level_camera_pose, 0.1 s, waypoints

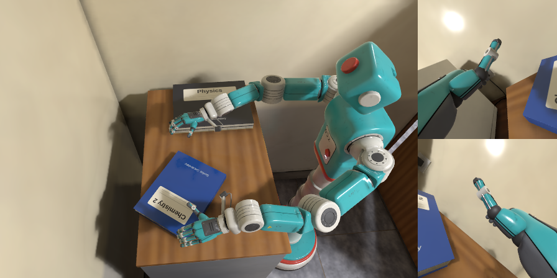R -91 713 543, -50 79 -37, -81 -57 -11, 13, tips 70 41 41, 14 64 82, 3 65 83, -8 65 80, -20 72 66. L -50 712 231, -56 82 5, 78 51 36, 11, tips 70 -41 41, 14 -62 82, 3 -62 83, -8 -62 80, -20 -72 66. Camera 824, 0 81 59, 100 0 0
R477678386450579463419443489013t500500500i500500500m500500500r500500500l500500500 L487678308444582505578551536011t500500500i500500500m500500500r500500500l500500500

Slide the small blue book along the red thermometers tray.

R477681386450579464418443489014t499500500i500501500 L487681308444583506578551536012t501500500
